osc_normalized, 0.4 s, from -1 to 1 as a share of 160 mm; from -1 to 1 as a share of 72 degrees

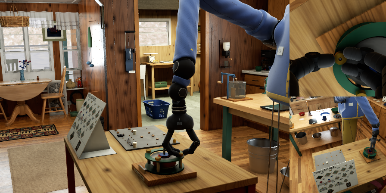R 694 147 934, -4 2 -100, 95 -30 -5, 12, tips 0 -16 159, 15 19 161, -15 17 161. Base. Camera 1012 1395 1396, -13 -98 -17, -99 14 -3

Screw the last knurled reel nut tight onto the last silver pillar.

[0.005, -0.002, -0.002, -0.001, 0.002, -0.441, 1.00, 0.000, 0.009, -0.018, 0.000, -0.020, -0.011, 0.000, -0.029, -0.015, 0.000, 0.001, 0.001]
